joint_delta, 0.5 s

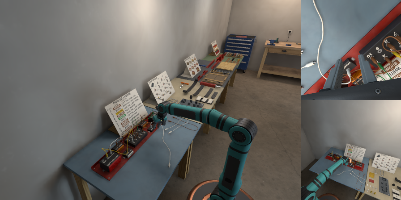R joints 45 -4 107 5 60 19, 506 -427 948, 27 -16 -95, 89 42 18, 32. Base. Camera 584 721 1859, -2 -87 -49, -100 4 -1

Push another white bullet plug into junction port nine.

R484560460645850617524 B500500500
